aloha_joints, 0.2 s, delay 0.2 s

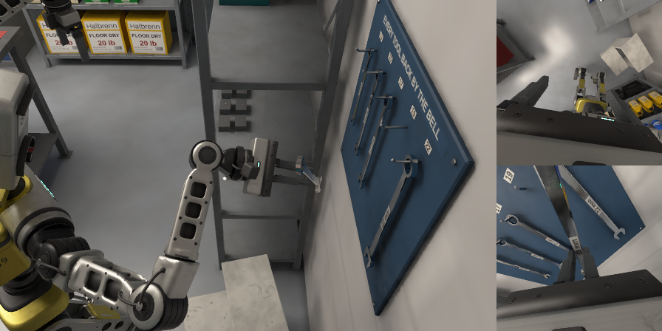R joints 139 71 -103 98 -138 86 -87, 489 -531 1312, 69 -68 -26, -67 -47 -58, 15. L joints 165 19 -143 61 -27 115 -158, 376 222 1329, 0 0 -100, 0 -100 0, 110. Torso joints 374. Camera 32 -829 1919, 48 48 -73, 72 -70 0
[2.884, 0.335, -2.498, 1.072, -0.467, 2.010, -2.756, 1.00, 2.428, 1.245, -1.790, 1.707, -2.409, 1.495, -1.526, 0.14, 0.374]

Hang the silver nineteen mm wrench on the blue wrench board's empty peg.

[2.884, 0.337, -2.498, 1.073, -0.468, 2.010, -2.757, 1.00, 2.431, 1.189, -1.799, 1.535, -2.297, 1.449, -1.872, 0.00, 0.374]
